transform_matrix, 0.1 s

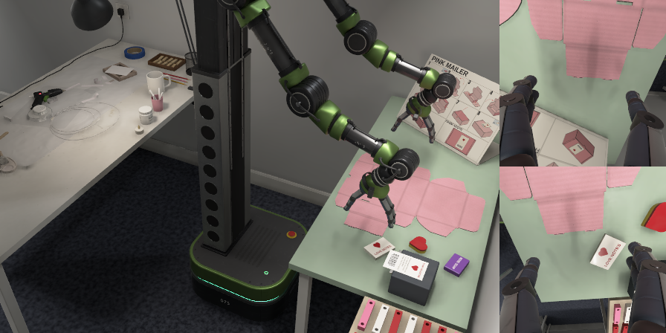R 579 -279 899, 0 0 -100, 100 0 0, 126, tips 0 -75 146, 12 74 147, -12 74 147. L 583 245 899, 0 0 -100, -100 0 0, 126, tips 0 75 145, 12 -74 147, -12 -74 147. Base. Camera 842 -1578 2052, -38 70 -60, 88 47 0
right matrix: 0.000 1.000 -0.004 0.579 1.000 0.000 0.001 -0.279 0.001 -0.004 -1.000 0.899; gripper: 0.126; thumb: 0.000 -0.075 0.146; index: 0.012 0.074 0.147; middle: -0.012 0.074 0.147
left matrix: 0.000 -1.000 -0.004 0.583 -1.000 0.000 0.001 0.245 -0.001 0.004 -1.000 0.899; gripper: 0.126; thumb: 0.000 0.075 0.145; index: 0.012 -0.074 0.147; middle: -0.012 -0.074 0.147
base: 0.000 0.000 0.000

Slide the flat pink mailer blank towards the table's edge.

right matrix: 0.000 1.000 -0.004 0.578 1.000 0.000 0.001 -0.279 0.001 -0.004 -1.000 0.899
left matrix: 0.000 -1.000 -0.004 0.582 -1.000 0.000 0.000 0.246 0.000 0.004 -1.000 0.899
base: 0.019 -0.007 0.010
